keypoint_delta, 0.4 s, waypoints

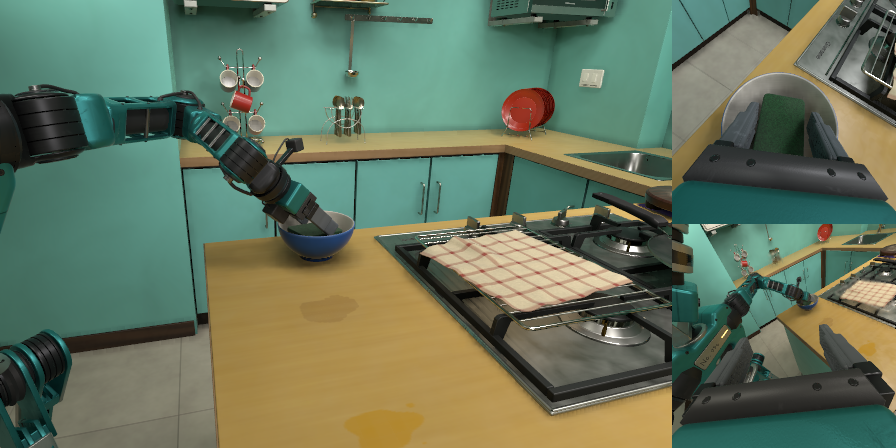R -275 -8 253, 17 32 93, 98 8 -21, 94. L -32 303 823, 55 68 48, 66 0 -75, 69. Camera 1272, 1 35 94, 100 -2 0

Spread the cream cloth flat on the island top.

R500500500 L516450488499499500510500494
